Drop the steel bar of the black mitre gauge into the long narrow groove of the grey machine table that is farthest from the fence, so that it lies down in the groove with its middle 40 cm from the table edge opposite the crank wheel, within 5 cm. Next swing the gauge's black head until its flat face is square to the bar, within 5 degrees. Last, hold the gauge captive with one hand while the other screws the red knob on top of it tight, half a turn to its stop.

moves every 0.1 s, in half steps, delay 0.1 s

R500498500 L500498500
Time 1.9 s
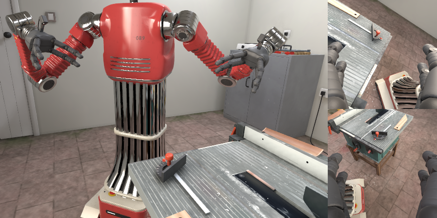C518 R412524440573551455450496414127t518426647i518574647m482574647r482426647e353555518 L561533438430550449430467563126t518574647i518426647m482426647r482574647e584547534

R504500499498498500500t500504500i500496500m500496500r500504500 L499500496504496501500t500496500i500504500m500504500r500496500
R512502497497496503500t500507500i500493500m500493500r500507500 L496506491513490503500t500493500i500508500m500508500r500492500
R521506493495494505500t500510500i500490500m500490500r500510500 L493512481524480505500t500490500i500510500m500510500r500490500
R530512489494490508500t500510500i500490500m500490500r500510500 L491518471532472507500t500490500i500510500m500510500r500490500
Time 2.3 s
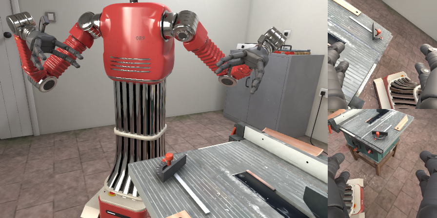C518 R415525439574551456452493412117t518433647i518566647m482566647r482434647e354555517 L561535435433554449426460554117t518567647i518434647m482434647r482566647e586545534

R537516485492488510500t500509500i500490500m500490500r500510500 L488520466535466508500t500491500i500510500m500510500r500490500
R545518481488486511500t500506500i500490500m500490500r500510500 L485522464535462508500t500493500i500510500m500510500r500490500
R549518480486484512500t500505500i500489500m500489500r500511500 L483524463535460510500t500495500i500511500m500511500r500489500
R549520480488484511500t500505500i500489500m500489500r500511500 L482524461535458510500t500495500i500511500m500511500r500489500
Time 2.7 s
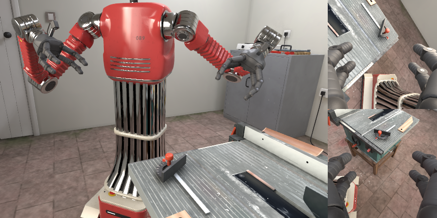C518 R424529435574554459462483409095t518443647i518554647m482554647r482446647e358556512 L558540428443564448419445522094t518556647i518446647m482446647r482554647e591540531

R549520480488484511500t500507500i500489500m500489500r500511500 L480522462533458509500t500494500i500511500m500511500r500489500
R549520480488482511500t500508500i500489500m500489500r500511500 L480522462531456509500t500493500i500511500m500511500r500489500
R547518480488482511500t500508500i500489500m500489500r500511500 L476522461527454510500t500492500i500512500m500512500r500488500
R547518480488484509500t500508500i500489500m500489500r500511500 L474522461527454508500t500491500i500512500m500512500r500488500
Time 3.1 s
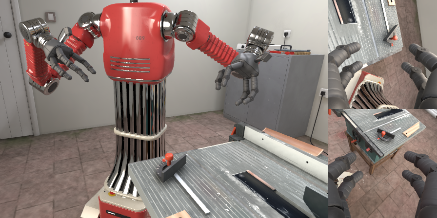C518 R434534431574557464476472407072t518452647i518540647m482540647r482460647e362555505 L554546419455573447422440482072t518548647i518460647m482460647r482540647e597535524

R547520480488484509500t500508500i500488500m500488500r500512500 L472522461525454508500t500491500i500512500m500512500r500488500
R547520480488482509500t500508500i500488500m500488500r500512500 L470522462523452509500t500491500i500512500m500512500r500488500
R547518480488482509500t500509500i500488500m500488500r500512500 L468522462521450509500t500491500i500512500m500512500r500488500
R547520480488482509500t500510499i500488499m500488499r500512499 L464522463519450510500t500491500i500512500m500512500r500488500
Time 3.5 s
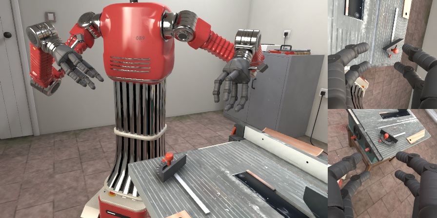C518 R444539426575559469491463407048t518463647i518527647m482527647r482473647e367555500 L548552411469580448438442447047t518537647i518474647m482474647r482526647e602531511

R547520480488484509500t500511500i500488500m500488500r500512500 L461522466517450510500t500490500i500506500m500506500r500494500
R549520482487482507500t500511500i500488500m500488500r500512500e533502476 L459524467517448510500t500489500i500506500m500506500r500494500e512468415
R549520482487482507500t500511500i500495500m500495500r500505500 L458524469515448513500t500489500e509462411
R549520480487482507500t500511500i500495500m500495500r500505500 L458524469513448513500t500495499i500502499m500502499r500498499
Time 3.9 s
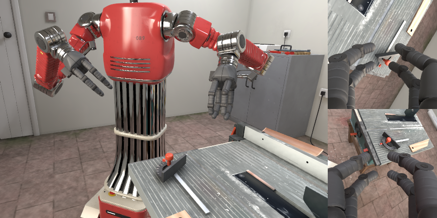C518 R454544422575561474505455411022t518476647i518514647m482514647r482486647e374555494 L539557404482584449467446423025t518524647i518482647m482482647r482518647e604524493

R545518481487484507500t500511500 L459522475512450516500t500496499i500507498m500507498r500493498
R545518483487484507500t500501499i500496499m500496499r500504499 L461520476512452516500t500498500i500501500m500501500r500499500
R539514484489484507500t500504498i500491497m500491497r500509497 L465518482510460514500t500499500e495430421
R530510487493488504500t500503500i500499500m500499500r500501500 L474512488507468513500t500496499i500504499m500504499r500496499e498428441
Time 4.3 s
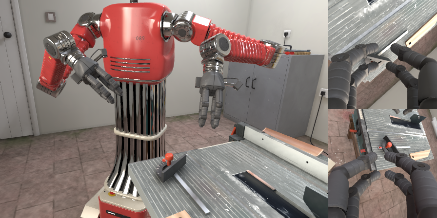C518 R463548418575563477518448417010t518484646i518509646m482509646r482491646e379553489 L531562398491587451500451413019t518520646i518485646m482485646r482515646e604512474

R523508492495492503500t500503501 L486510493507476511500t500498500i500498500m500498500r500502500e494470466
R519508495495492503500t500503501i500504501 L486508495507478511500t500498500e487522480
R521506493494492501500m500502500r500498500 L484508494506480509500t500499501e480558486
R526510490492490502500 L477512489507474513500e473568482
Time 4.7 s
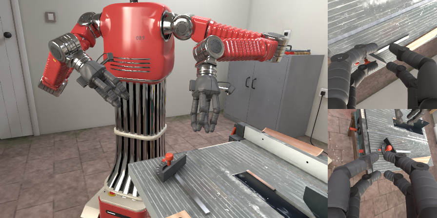C518 R468550416575563480525445420007t518488647i518511647m482510647r482490647e382552487 L528565397493589454518456412018t518517646i518484646m482484646r482516646e601513469

R537514485491486504500 L468518487511464518500e461580476
R547518480489482507500 L464520486514458523500
R551520480487480505500 L462520487515456527500
R547518482487482505500 L466520488517456527500
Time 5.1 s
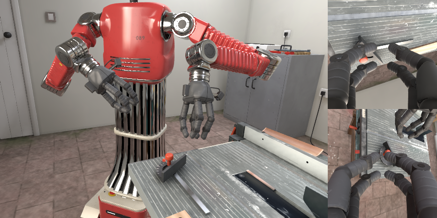C518 R477555412575564484536441428006t518489647i518511647m482511646r482489646e389550482 L521569394491591460549469418018t518517647i518483646m482483646r482517646e592529464

R543516483489484505500 L467520490517456529500
R537514485491486504500 L469518489517460529500
R530512489492488502500 L473516492516466525500
R523506492494490501500 L478512493515472519500
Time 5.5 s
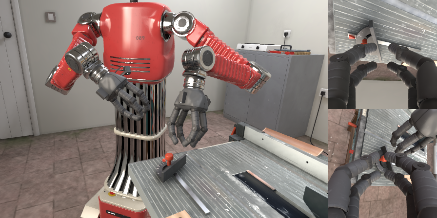C518 R485558409575565488545437437006t518489647i518511647m482511646r482489646e395547478 L514574392483594469574491434018t518517647i518483646m482483646r482517646e584540462

R517506494496494501500 L485508496512480514500
R510502498496496501500 L493502498506488509500
L498498500
hold
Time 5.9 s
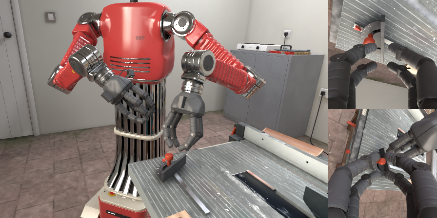C518 R487559408575566489548436440006t518489647i518511647m482511646r482489646e397546477 L512575391480594472581500442018t518517647i518483646m482483646r482517646e581543461

hold
hold
hold
R500496502 L502494501
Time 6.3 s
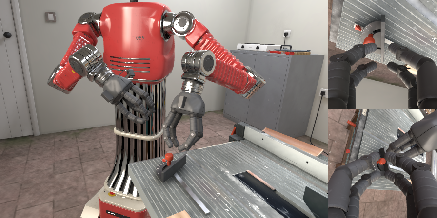C518 R487559408575566489548436440006t518489647i518511647m482511646r482489646e397547477 L512575391480594472581500442018t518517647i518483646m482483646r482517646e581543461

hold
R500496502
R500496502
hold
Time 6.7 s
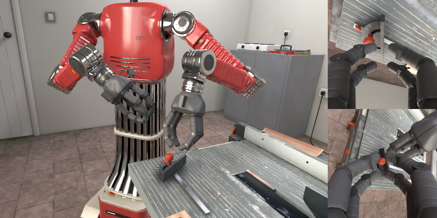C518 R487559408575566489548436440006t518489647i518511647m482511646r482489646e397547477 L512575391480594472581500441018t518517647i518483646m482483646r482517646e581543461

hold
L495500495
L486506483500498500500
L476514471
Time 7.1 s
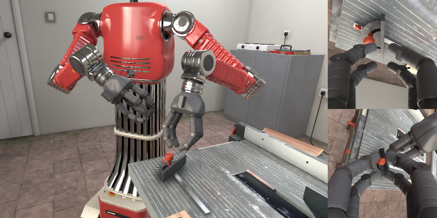C518 R487559408575566489548436440006t518489647i518511647m482511646r482489646e397546477 L511576389480594472581500442018t518517647i518483646m482483646r482517646e579543460

L472524461
L472534461
L478542468500498498500
L485542479
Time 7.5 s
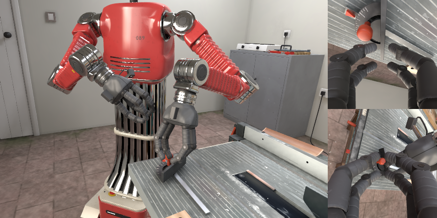C518 R487559408575566489548436440006t518489647i518511647m482511646r482489646e397547477 L505583382481594472582500442018t518517647i518483646m482483646r482517646e572547455

L491532488
L497518495
hold
hold
